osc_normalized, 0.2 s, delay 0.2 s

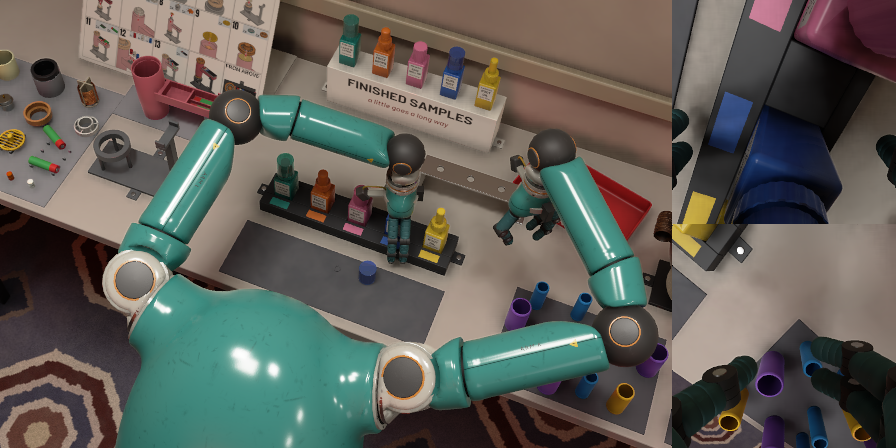R 455 -331 180, -1 1 -100, 68 -73 -1, 35, tips 0 -26 146, 12 25 147, -12 25 147. L 485 -101 31, 1 -2 -100, 95 31 0, 122, tips 0 70 146, 12 -69 147, -12 -69 146. Base. Camera -477 -301 1520, 52 18 -84, 35 -94 2

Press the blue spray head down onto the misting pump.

[0.000, 0.000, 0.000, 0.000, 0.000, 0.000, 0.46, 0.000, 0.000, 0.000, 0.000, 0.000, 0.000, 0.000, 0.000, 0.000, -0.004, -0.002, 0.152, 0.000, 0.000, 0.000, -0.94, 0.000, 0.000, 0.000, 0.000, 0.000, 0.000, 0.000, 0.000, 0.000, 0.000, 0.000, 0.000]
